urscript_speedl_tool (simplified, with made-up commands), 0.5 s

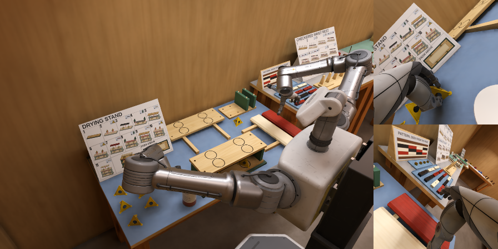R 559 933 1323, 0 100 0, 74 0 68, 104, tips 6 -34 118, 25 136 118, 6 136 119, -11 137 114. L -174 1063 948, -17 98 12, 40 17 -90, 22, tips 16 -32 134, 25 -70 135, 6 -70 135, -10 -43 69. Base. Camera 1085, 0 62 78, 100 1 0

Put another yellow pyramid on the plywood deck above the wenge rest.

right: speedl(in_tool([0.000, 0.000, 0.000, 0.00, 0.00, 0.00]), a=5)
right: rq_move(0)
right: set_thumb([0.000, 0.000, 0.000])
right: set_index([0.000, 0.000, 0.000])
right: set_middle([0.000, 0.000, 0.000])
right: set_ring([0.000, 0.000, 0.000])
left: speedl(in_tool([-0.002, -0.013, -0.076, 0.00, 0.00, 0.00]), a=5)
left: rq_move(238)
left: set_thumb([0.000, 0.000, 0.000])
left: set_index([0.000, 0.000, 0.000])
left: set_middle([0.000, 0.002, 0.001])
left: set_ring([0.000, -0.002, -0.006])
set_base([0.000, 0.000, 0.000])
